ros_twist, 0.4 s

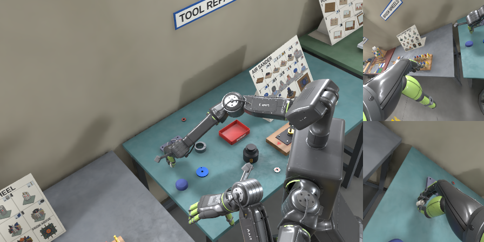R 632 -95 894, 0 0 -100, 72 -70 0, 8, tips 15 32 125, 25 56 126, 7 55 125, -10 42 57, -22 41 52. L 291 342 1248, 0 0 -100, -100 0 0, 96, tips 15 12 123, 21 -106 124, 4 -106 125, -13 -107 122, -28 -104 102. Base. Camera 88 928 2266, 30 -66 -69, -94 -33 -10

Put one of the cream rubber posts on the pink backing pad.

right_twist: {linear: {x: -0.084, y: -0.074, z: 0.101}, angular: {x: -0.01, y: 0.00, z: 0.14}}
right_gripper: {position: 0.000}
right_thumb: {thumb_x: 0.000, thumb_y: 0.000, thumb_z: 0.000}
right_index: {index_x: 0.000, index_y: 0.000, index_z: 0.000}
right_middle: {middle_x: 0.000, middle_y: 0.000, middle_z: 0.000}
right_ring: {ring_x: 0.001, ring_y: 0.002, ring_z: -0.003}
right_little: {little_x: 0.000, little_y: 0.000, little_z: 0.000}
left_twist: {linear: {x: 0.000, y: 0.000, z: 0.000}, angular: {x: 0.00, y: 0.00, z: 0.00}}
left_gripper: {position: 0.096}
left_thumb: {thumb_x: 0.000, thumb_y: 0.000, thumb_z: 0.000}
left_index: {index_x: 0.000, index_y: 0.000, index_z: 0.000}
left_middle: {middle_x: 0.000, middle_y: 0.000, middle_z: 0.000}
left_ring: {ring_x: 0.000, ring_y: 0.000, ring_z: 0.000}
left_little: {little_x: 0.000, little_y: 0.000, little_z: 0.000}
cmd_vel: {linear: {x: 0.000, y: 0.000}, angular: {z: 0.000}}
